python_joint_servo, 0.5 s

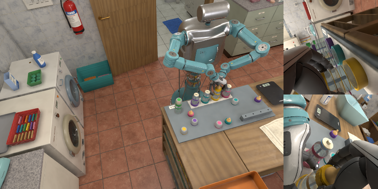R joints 108 36 -111 109 88 -37 10, 468 -56 992, 0 0 -100, 44 90 0, 39, tips 15 18 124, 21 73 125, 4 72 126. L joints 89 20 -120 115 -15 -47 33, 468 -58 935, 87 -15 -47, 17 99 0, 44, tips 16 -17 124, 22 -77 125, 4 -75 125. Torso joints 323. Base. Camera 1231 -758 2063, -64 9 -76, 24 97 -9
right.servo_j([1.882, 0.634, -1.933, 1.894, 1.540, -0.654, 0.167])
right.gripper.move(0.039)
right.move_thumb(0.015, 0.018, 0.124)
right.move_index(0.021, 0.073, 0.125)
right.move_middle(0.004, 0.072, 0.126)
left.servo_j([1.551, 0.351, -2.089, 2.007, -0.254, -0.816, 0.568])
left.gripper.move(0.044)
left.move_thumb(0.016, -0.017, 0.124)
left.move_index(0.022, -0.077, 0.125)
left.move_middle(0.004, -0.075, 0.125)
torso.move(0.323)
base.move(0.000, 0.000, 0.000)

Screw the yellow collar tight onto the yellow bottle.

right.servo_j([1.896, 0.510, -1.925, 2.070, 0.941, -1.110, 1.465])
right.gripper.move(0.024)
right.move_thumb(0.017, 0.040, 0.120)
right.move_index(0.020, 0.058, 0.122)
right.move_middle(0.004, 0.063, 0.123)
left.servo_j([1.552, 0.352, -2.088, 2.008, -0.254, -0.817, 0.568])
left.gripper.move(0.030)
left.move_thumb(0.018, -0.038, 0.120)
left.move_index(0.021, -0.061, 0.122)
left.move_middle(0.004, -0.067, 0.123)
